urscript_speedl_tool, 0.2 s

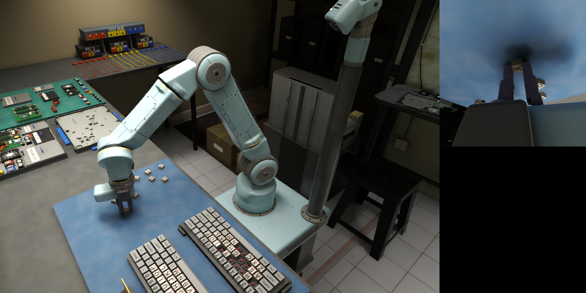R -267 627 616, 1 100 0, -96 1 -29, 15. Camera 1508, 0 56 83, 100 -1 0

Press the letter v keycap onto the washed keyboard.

speedl(in_tool([0.002, -0.005, -0.040, 0.00, 0.00, 0.00]), a=5)
rq_move(212)
